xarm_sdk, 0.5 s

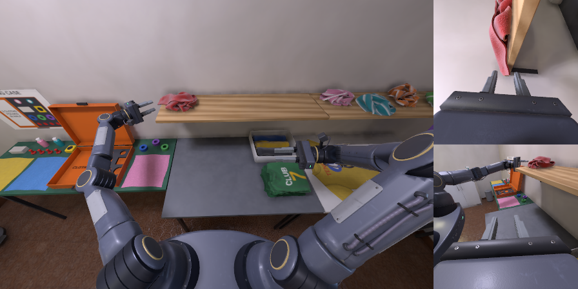R 425 -255 364, 18 95 -26, 98 -19 0, 36. L 753 366 385, 69 -73 -3, -3 1 -100, 37. Base. Head 0 48. Camera 52 1 844, 67 0 -74, 0 -100 0
right.set_servo_cartesian([425.1, -254.8, 364.4, -179.2, -74.8, 78.1])
right.set_gripper_position(278)
left.set_servo_cartesian([752.5, 366.5, 385.0, -91.9, -0.9, -136.7])
left.set_gripper_position(283)
base.move(0.0, 0.0, 0.0)
head.move(0.1, 47.9)

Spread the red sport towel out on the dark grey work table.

right.set_servo_cartesian([425.0, -254.9, 364.4, -179.1, -74.9, 78.1])
left.set_servo_cartesian([764.7, 363.1, 379.4, -91.8, -5.0, -134.6])
base.move(0.1, -0.2, 0.0)
head.move(0.3, 47.9)
